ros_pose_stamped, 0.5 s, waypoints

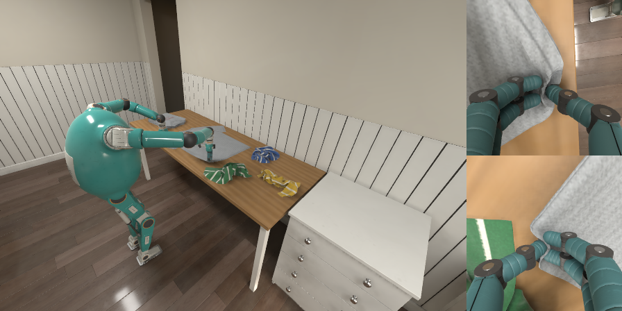R 562 -258 843, 0 0 -100, 71 70 0, 0, tips 0 -6 142, 12 7 144, -12 6 144. L 461 242 815, 1 -1 -100, -98 21 -1, 5, tips 0 11 143, 12 -11 144, -12 -11 144. Base. Camera -240 -1249 1666, 63 58 -52, 70 -71 5
right_pose: {position: {x: 0.5624, y: -0.2583, z: 0.8429}, orientation: {x: 0.386, y: 0.923, z: -0.001, w: 0.002}}
right_gripper: {position: 0.0000}
right_thumb: {thumb_x: 0.0000, thumb_y: -0.0057, thumb_z: 0.1424}
right_index: {index_x: 0.0115, index_y: 0.0069, index_z: 0.1444}
right_middle: {middle_x: -0.0115, middle_y: 0.0058, middle_z: 0.1439}
left_pose: {position: {x: 0.4609, y: 0.2422, z: 0.8153}, orientation: {x: -0.629, y: 0.777, z: -0.007, w: 0.001}}
left_gripper: {position: 0.0047}
left_thumb: {thumb_x: 0.0000, thumb_y: 0.0107, thumb_z: 0.1425}
left_index: {index_x: 0.0115, index_y: -0.0110, index_z: 0.1441}
left_middle: {middle_x: -0.0115, middle_y: -0.0111, middle_z: 0.1439}
base: {forward: 0.0000, left: 0.0000, turn_left: 0.000}

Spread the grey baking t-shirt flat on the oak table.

right_pose: {position: {x: 0.5627, y: -0.2581, z: 0.8424}, orientation: {x: 0.386, y: 0.923, z: -0.002, w: 0.002}}
right_thumb: {thumb_x: 0.0000, thumb_y: 0.0168, thumb_z: 0.1278}
right_index: {index_x: 0.0115, index_y: -0.0122, index_z: 0.1346}
right_middle: {middle_x: -0.0115, middle_y: -0.0116, middle_z: 0.1351}
left_pose: {position: {x: 0.4600, y: 0.2430, z: 0.8127}, orientation: {x: -0.629, y: 0.777, z: -0.005, w: -0.001}}
left_gripper: {position: 0.0233}
left_thumb: {thumb_x: 0.0000, thumb_y: 0.0211, thumb_z: 0.1453}
left_index: {index_x: 0.0115, index_y: -0.0200, index_z: 0.1468}
left_middle: {middle_x: -0.0115, middle_y: -0.0199, middle_z: 0.1466}
base: {forward: 0.0001, left: 0.0003, turn_left: 0.000}
